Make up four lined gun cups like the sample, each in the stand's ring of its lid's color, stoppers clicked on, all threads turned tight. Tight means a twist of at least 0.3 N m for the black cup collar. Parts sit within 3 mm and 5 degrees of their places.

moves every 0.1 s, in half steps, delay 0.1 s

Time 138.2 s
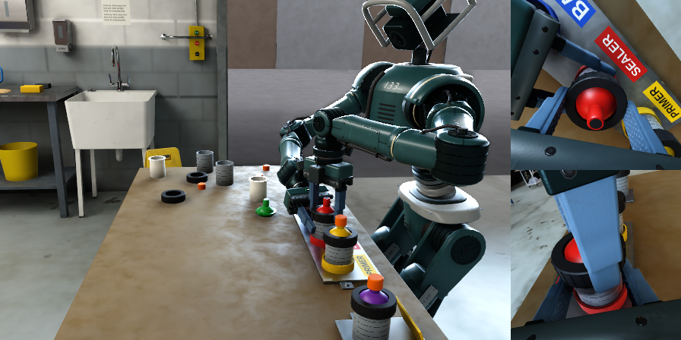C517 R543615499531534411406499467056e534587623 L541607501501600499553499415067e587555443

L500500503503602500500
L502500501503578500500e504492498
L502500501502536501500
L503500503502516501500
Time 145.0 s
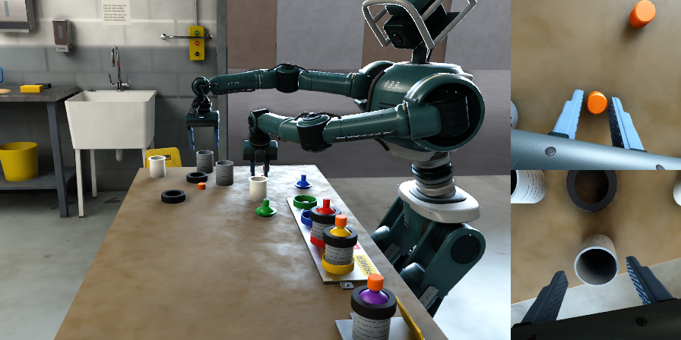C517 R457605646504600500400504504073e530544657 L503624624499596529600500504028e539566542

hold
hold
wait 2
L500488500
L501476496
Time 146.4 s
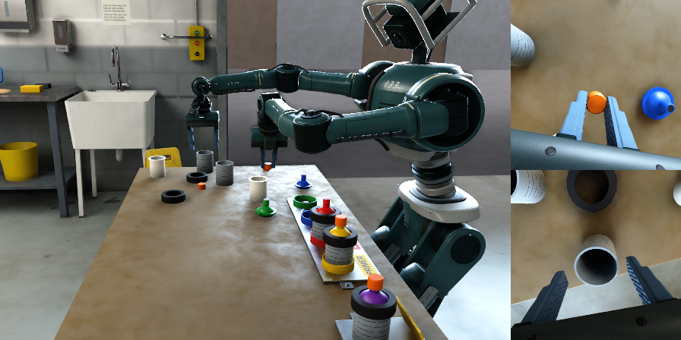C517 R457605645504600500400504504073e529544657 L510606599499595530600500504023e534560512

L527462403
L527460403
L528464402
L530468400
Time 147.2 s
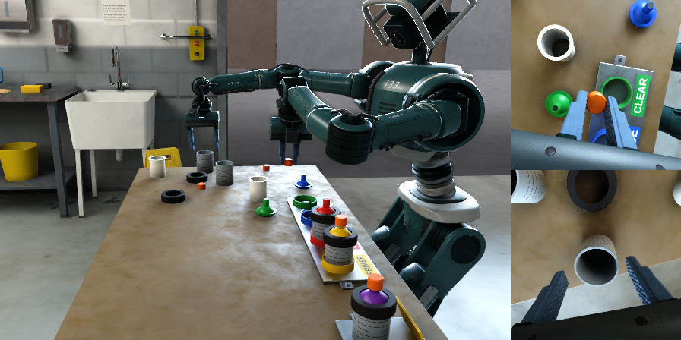C517 R457605646504600500400504504073e529544657 L523591556499595530600500504023e547555471

L531496396
L531500396
L529500397
L529500397
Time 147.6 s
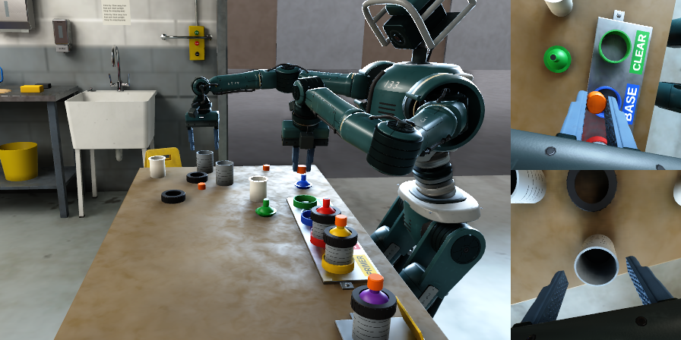C517 R457605645504600500400504504073e529544657 L531590531499596529600500504023e571554450

L531500396
L531500399
L527502406
L524500416
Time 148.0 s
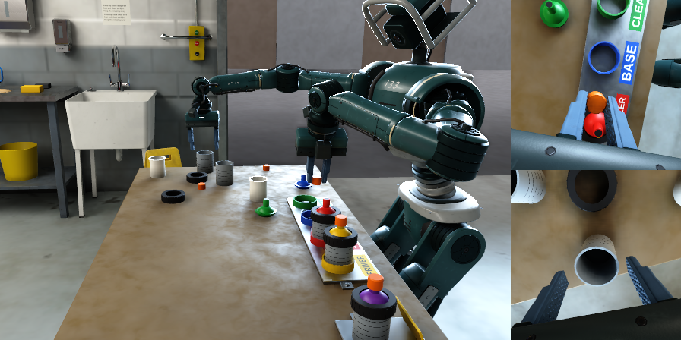C517 R457605645504600500400504504073e529544657 L538590508498596529600501504023e594552441

L517500441
L509500464
L504500483
hold
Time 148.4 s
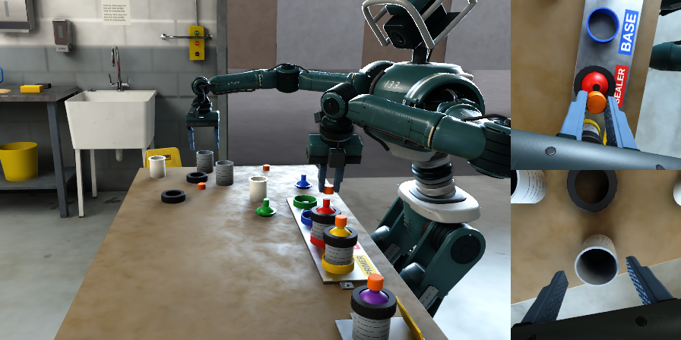C517 R457605645504600500400504504073e530544657 L541590497498596529600501504023e602550439

hold
hold
R500508500502500504500 L498504512501500498500
R499520502502500507500 L498508522
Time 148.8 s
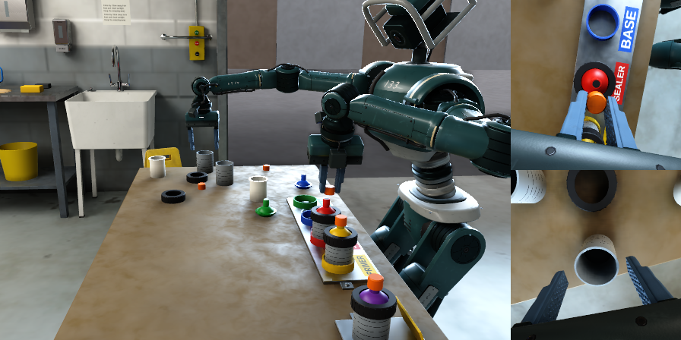C517 R457605645503600500400503504073e529544657 L542590496499596529600500504023e603550439

R500534503499502504500 L498514524
R502542501 L496516520
R500536503 L497518510
R500524500500500500460 L500520503
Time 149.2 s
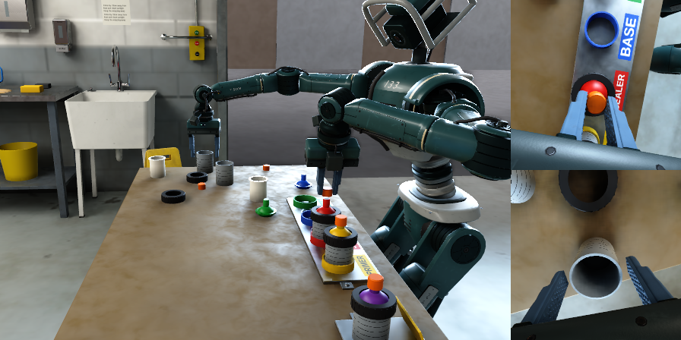C517 R457613646501600500400501504073e530546660 L541593501499596529600500504023e599551440

R500512500500500500460 L502522501
R500504500500500500460 L500522500
R500500500500500500460 L499518502
R500500500500500500490 L499516502
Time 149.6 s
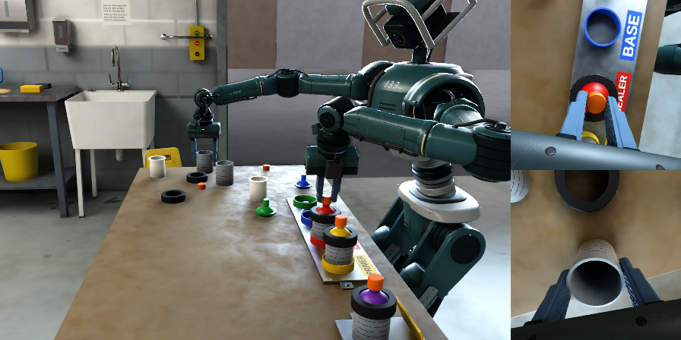C517 R457615646500600500400500504057e530548660 L541597501499596529600500504023e600552440

R500500500500500500490 L500518503
R500500500500500500490 L500520503
L500522503
R497500500 L500520503
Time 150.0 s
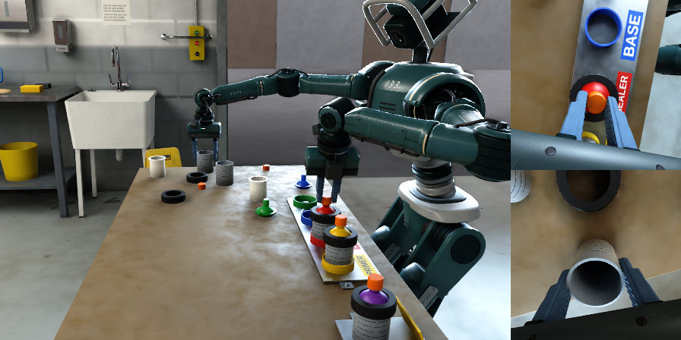C517 R458615646500600500400500504057e530548660 L541597501498596529600500504023e600552440

L500512503
L500502500
L500494500
L500488500
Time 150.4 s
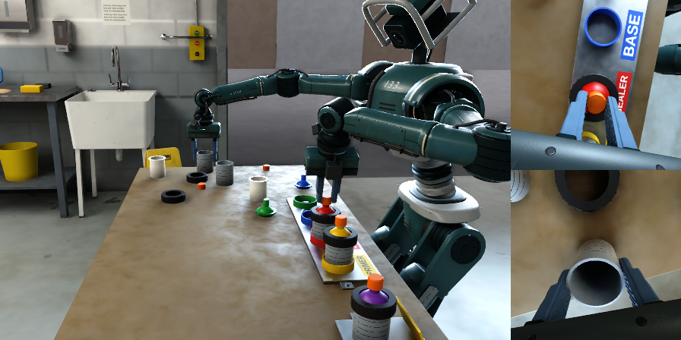C517 R457615646500600500400500504057e530548660 L541597501499596529600500504023e600552440

hold
L500496500
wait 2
L500504500
L500510500500500500516
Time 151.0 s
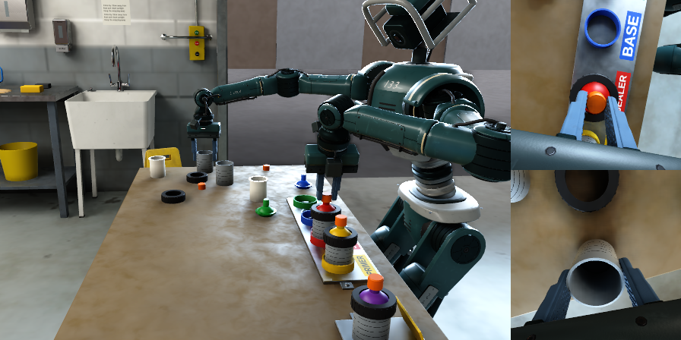C517 R457615646500600500400500504057e530548660 L541596501499596529600500504023e600552440

hold
hold
hold
R500498500
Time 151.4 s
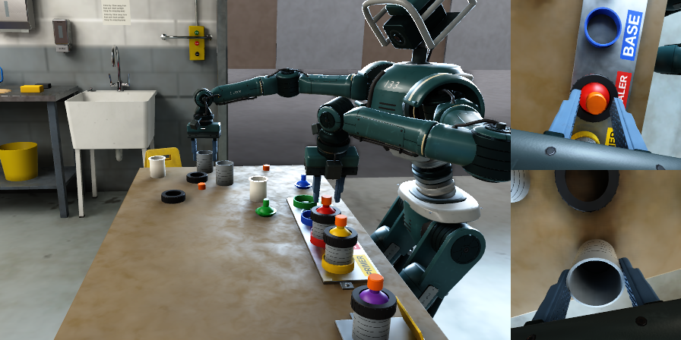C517 R457615646500600500400500504057e530548660 L541597501499596529600500504039e600552440

R500488500 L500490500
R501476496 L500480500500496500500
R501468480 L499476494494482501500
R500462456 L499474486488464498500
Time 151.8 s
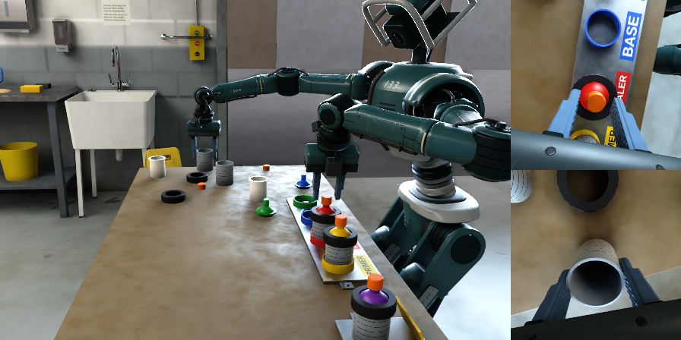C517 R457612646500600500400500504057e530547660 L541595501499596529600500505039e600552440

R501460429e493472474 L500478472487452497500
R502462412e492470462 L500484456485446496500
R503466402 L504488438484444495500
R502468399 L505492424485446493500
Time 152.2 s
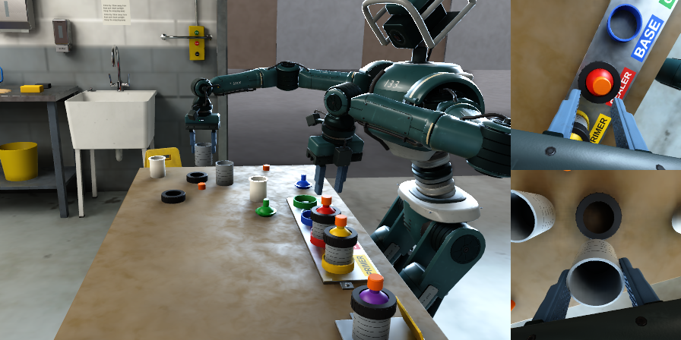C517 R457604632500600500400500504057e529541655 L541590495493598518593500538039e602550439

R502468399 L505494414486446491500
R504470400 L508498411488448490500
R507474400 L508500424490452490500
R512476399 L507500441492458491500
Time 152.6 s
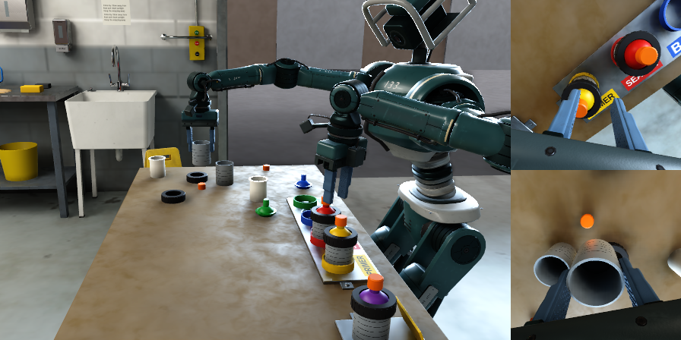C517 R458597609500600500400500504057e526538641 L542589477495600506569500572039e609549439

R524480404 L504500460494470492500
R540486406 L503500477497482495500
R555492413 L500500490
R566500419
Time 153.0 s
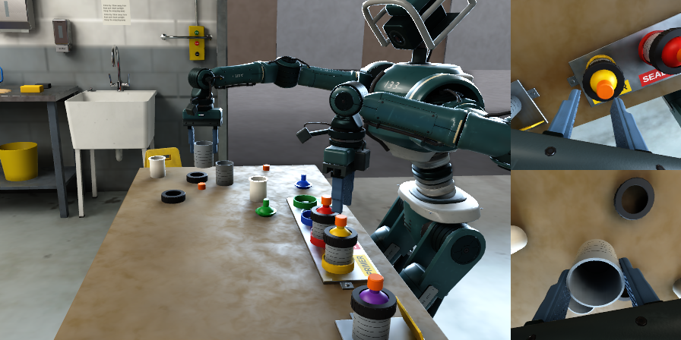C517 R465593585500600500400500505057e526535630 L544589467500600501549499587039e611548439

R574506431
R582512438
R585514440e504482501
R585514443e503482490
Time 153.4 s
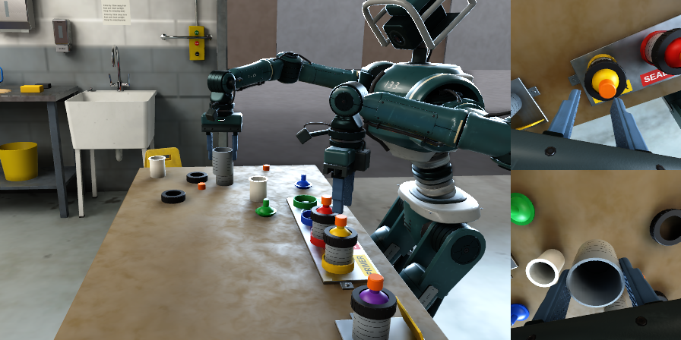C517 R480594571499600500400499504057e527533631 L544589467500600501549499587039e611548439

R585514443
R585516443
R585516443500500500500
R586514441
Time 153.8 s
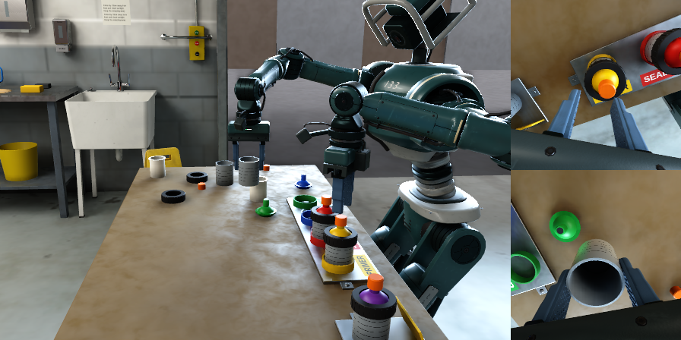C517 R499598558500600500400500505057e527529627 L543589467500600501550499587039e611548439

R586514441
R586516441
R585516443
R584514444
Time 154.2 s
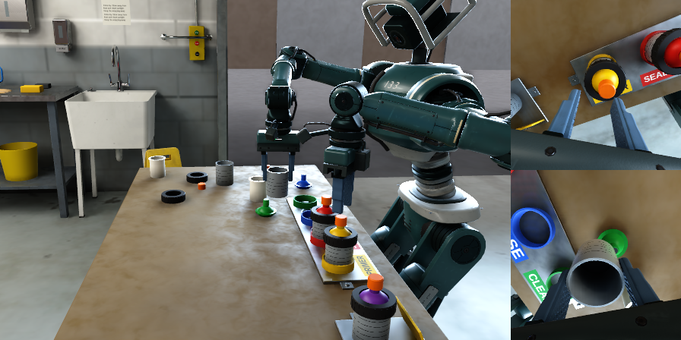C517 R518601545500600500400500504057e529528618 L544589467500600501550499587039e611548439

R579514448500500500500
R568512455
R548508467
R529504480
